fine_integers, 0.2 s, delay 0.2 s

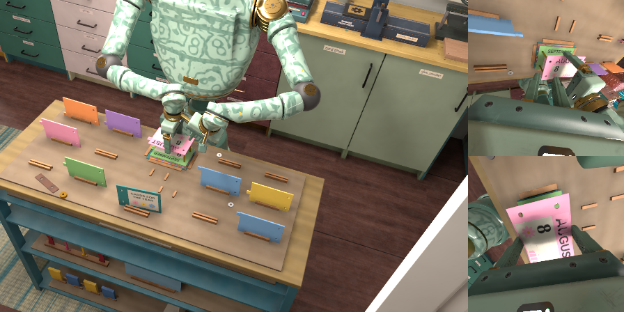R 334 13 85, 0 0 -100, 100 0 0, 94. L 377 114 169, -26 -41 -88, 0 -91 42, 24. Base. Camera 1346 463 1166, -68 -15 -72, -31 95 10
33414,1263,8500,22219,22164,-37,9434,37653,11352,16936,26875,-716,-3559,2436,0,0,0

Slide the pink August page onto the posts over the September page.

33417,1613,7846,22187,22318,-63,9400,37657,11341,16936,26875,-716,-3559,2436,15,16,5
